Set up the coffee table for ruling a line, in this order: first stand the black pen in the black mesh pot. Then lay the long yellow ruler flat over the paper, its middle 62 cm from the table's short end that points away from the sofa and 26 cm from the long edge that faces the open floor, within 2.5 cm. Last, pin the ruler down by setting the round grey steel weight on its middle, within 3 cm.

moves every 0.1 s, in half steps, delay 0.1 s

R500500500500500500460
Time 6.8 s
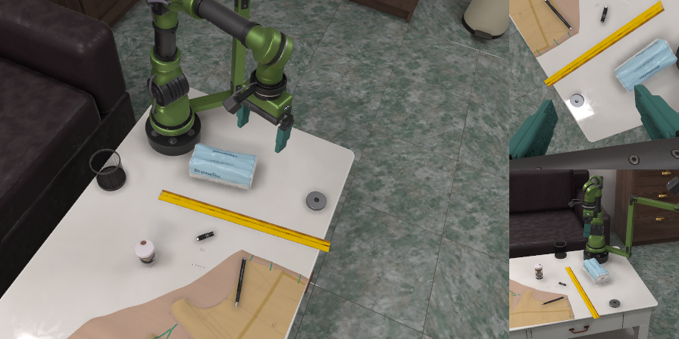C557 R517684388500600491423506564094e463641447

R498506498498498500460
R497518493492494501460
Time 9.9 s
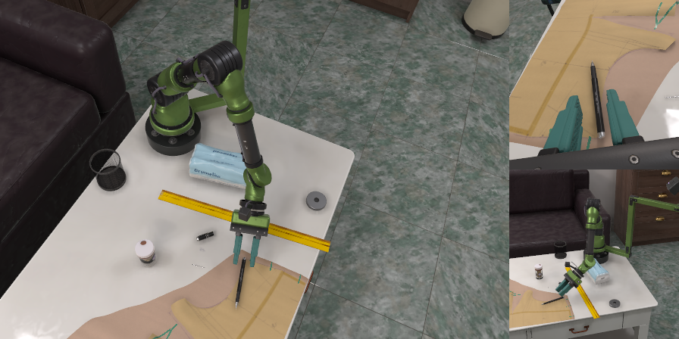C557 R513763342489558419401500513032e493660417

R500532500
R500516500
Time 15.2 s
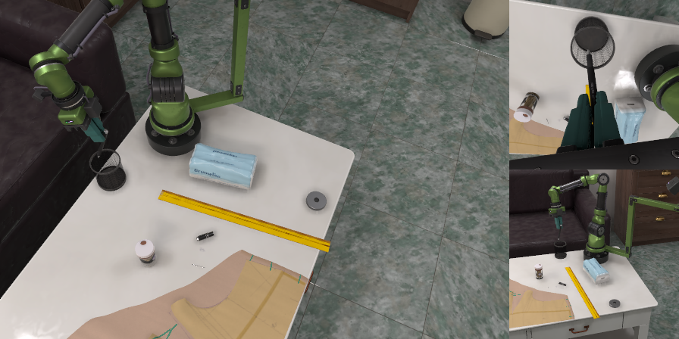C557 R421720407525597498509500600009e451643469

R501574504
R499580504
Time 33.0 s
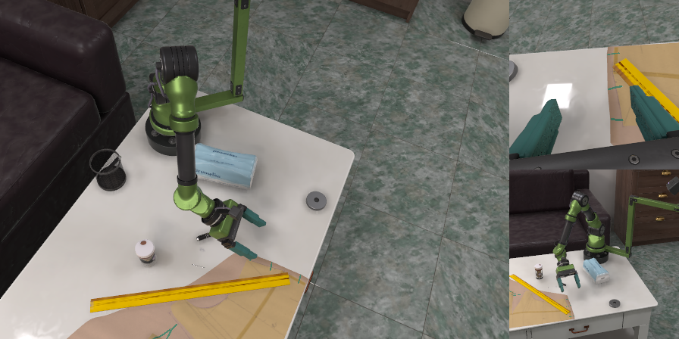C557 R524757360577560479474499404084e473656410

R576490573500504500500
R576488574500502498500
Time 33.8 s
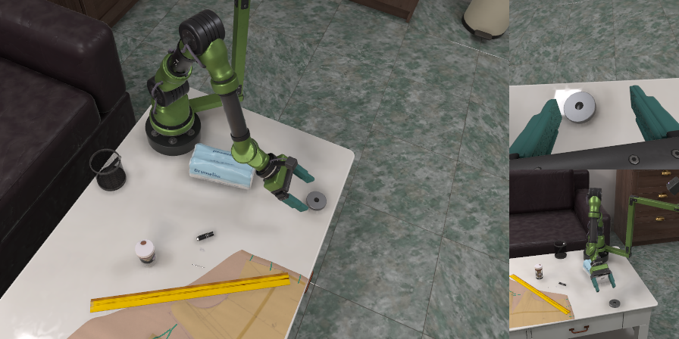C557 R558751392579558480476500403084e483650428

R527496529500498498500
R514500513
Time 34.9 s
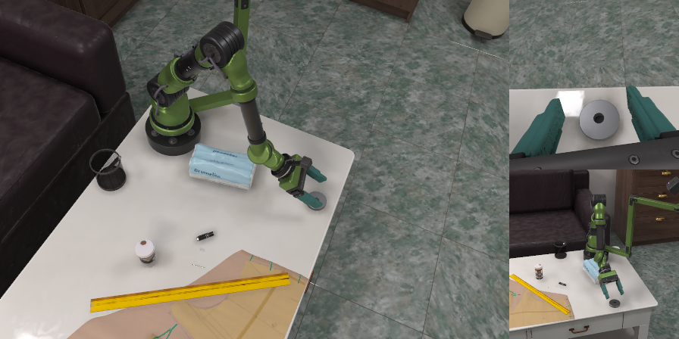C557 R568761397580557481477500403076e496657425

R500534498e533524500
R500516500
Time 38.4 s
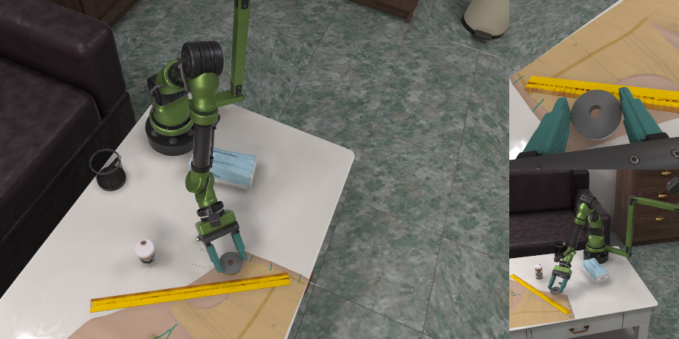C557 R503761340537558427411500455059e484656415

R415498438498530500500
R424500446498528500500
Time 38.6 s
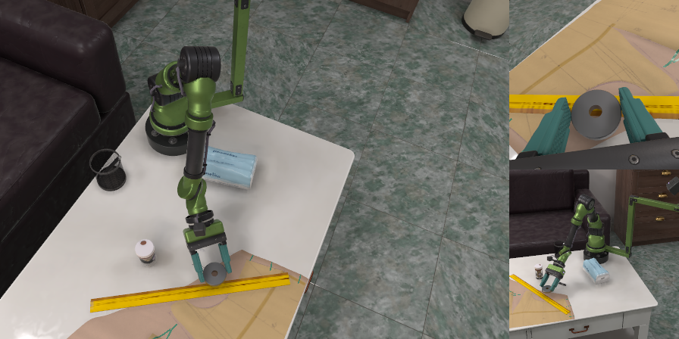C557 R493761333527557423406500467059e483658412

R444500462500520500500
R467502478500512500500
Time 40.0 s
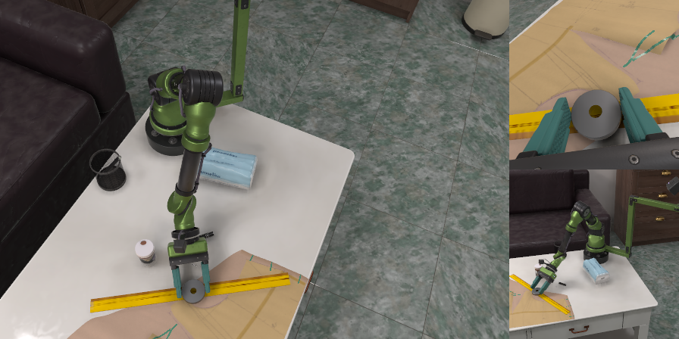C557 R483768325517557419402500479059e485665403

hold
R500504500500500500521
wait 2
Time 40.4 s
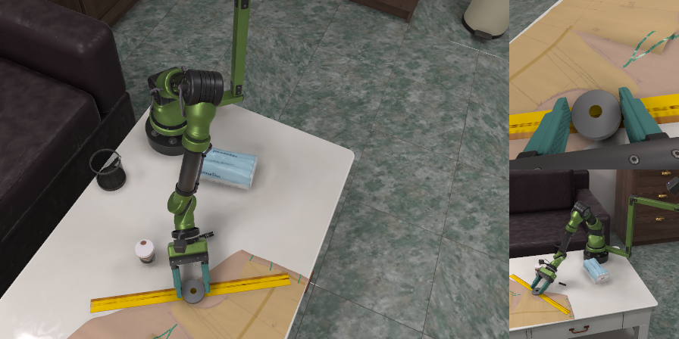C557 R483768325517557419402500479059e485666403

hold
hold
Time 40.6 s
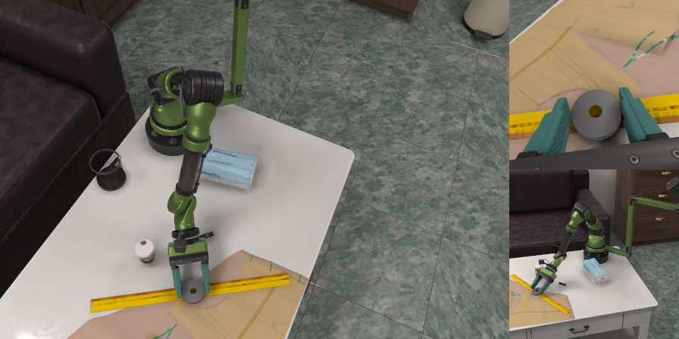C557 R483768325517556419402500479059e485666403

hold
hold
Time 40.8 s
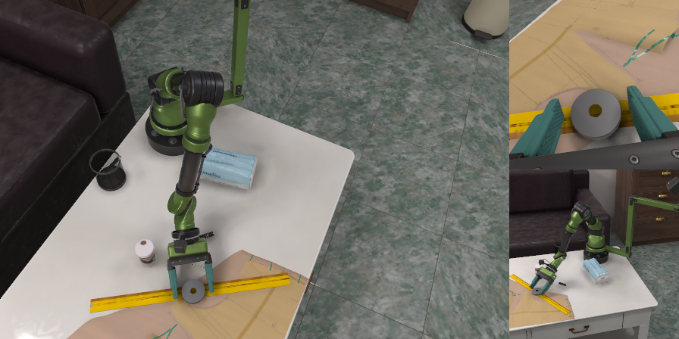C557 R483769325517557419402500479080e485666403

hold
R500490502500500500514
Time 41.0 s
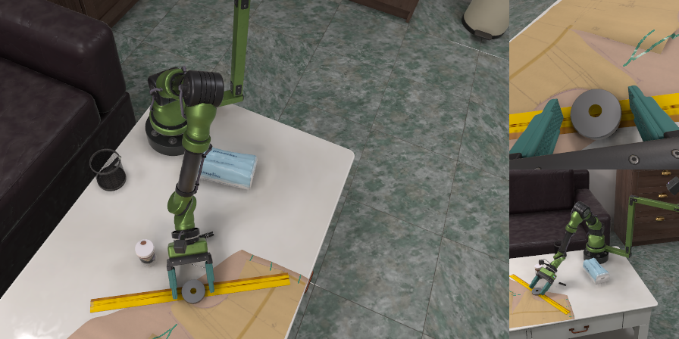C557 R483769325517557419402500479080e485666403

R500474502
R499452506
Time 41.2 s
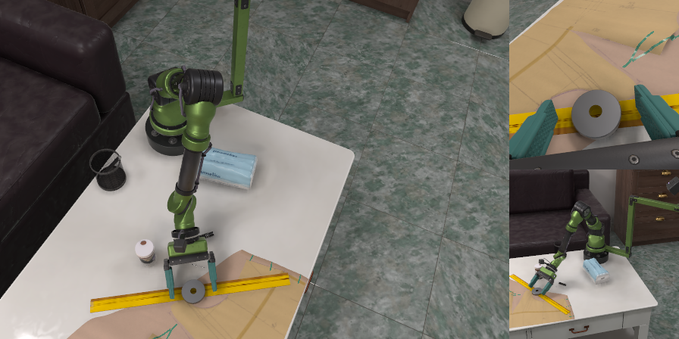C557 R483767326517557419402500479094e485665404

R498426514
R495414526
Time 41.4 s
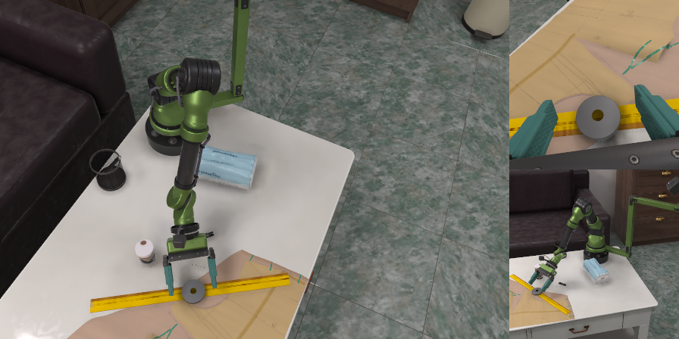C557 R482761326517557419402500479094e483661407

R494416535
R491434537
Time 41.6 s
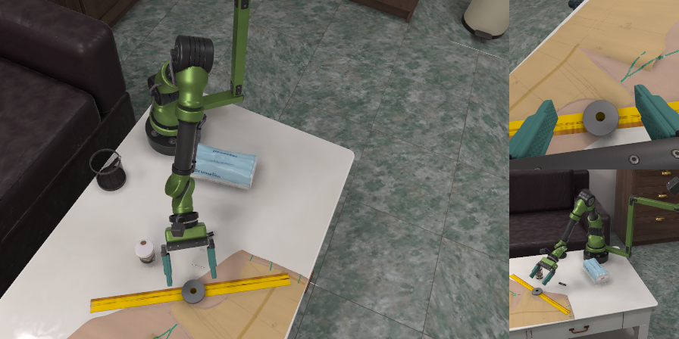C557 R482751330517557419402500480094e480654415

R493458527
R497478516
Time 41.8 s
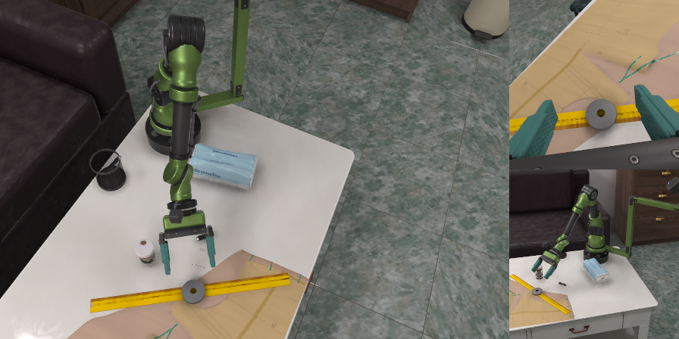C557 R481744334517557419402500480094e475649424

R499492508
hold
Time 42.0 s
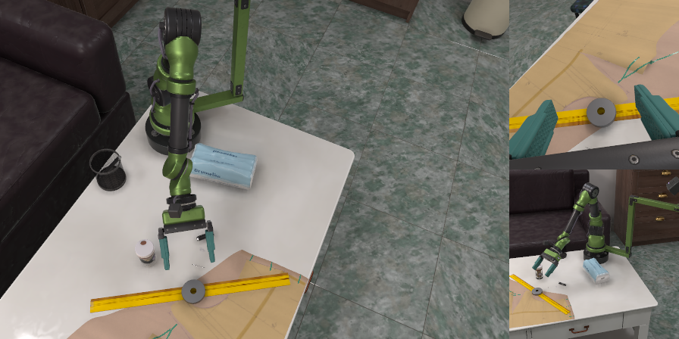C557 R481742335517557419402500479094e473647427

hold
hold
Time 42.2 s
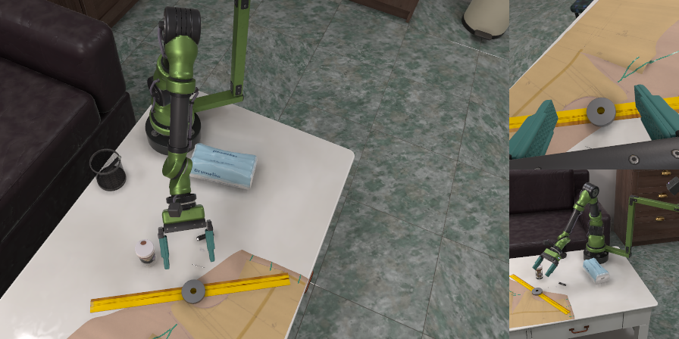C557 R481742335517557419402500480094e473647428

hold
hold
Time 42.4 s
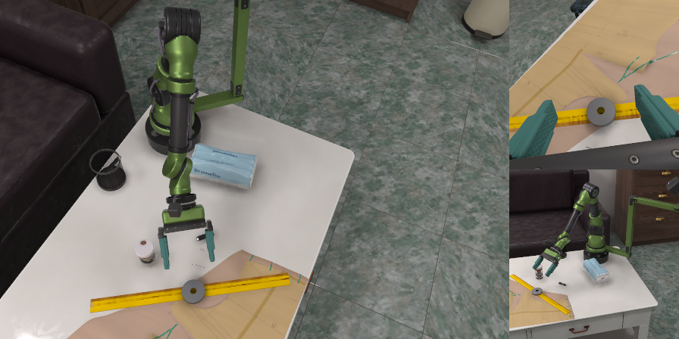C557 R481742335517557419402500480094e473647427

hold
hold
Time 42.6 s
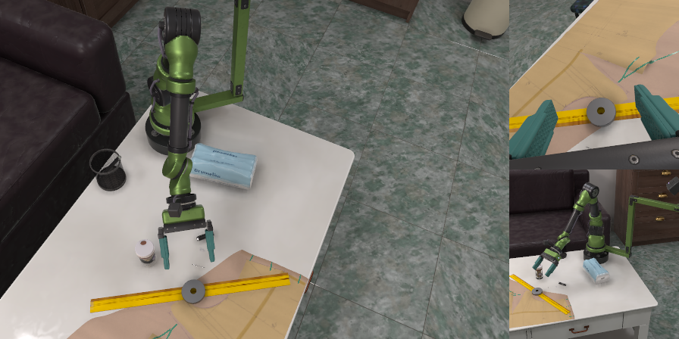C557 R481742335517557419402500480094e473647427

hold
hold
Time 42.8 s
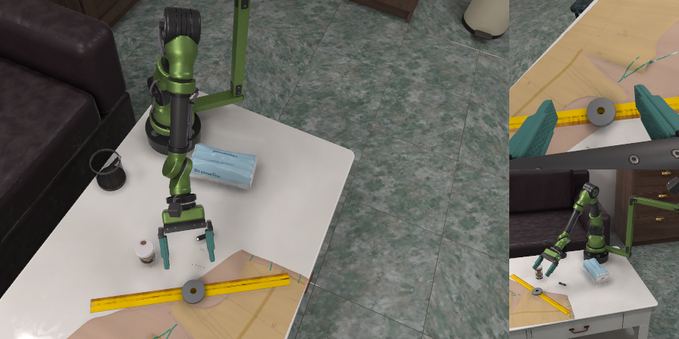C557 R481742335517557419402500480094e473647427

done
